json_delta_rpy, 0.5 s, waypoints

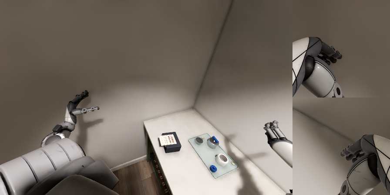R 671 -288 369, 96 -29 1, 28 93 23, 104, tips 9 -10 133, 25 112 135, 7 113 135, -11 113 131. L 286 557 422, 99 -15 6, -11 -93 -36, 104, tips 9 10 133, 25 -112 135, 6 -113 135, -11 -113 131. Base. Camera 123 52 751, 65 48 -58, 59 -80 0

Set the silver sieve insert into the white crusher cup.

{"right": {"position": {"x": -14.2, "y": -21.7, "z": -83.1}, "rotation": {"roll": 54.4, "pitch": 26.5, "yaw": 7.2}}, "left": {"position": {"x": 0.0, "y": -0.1, "z": 0.3}, "rotation": {"roll": 0.0, "pitch": -0.1, "yaw": 0.0}}, "base": {"forward": -0.1, "left": 0.0, "turn_left": 0.0}}
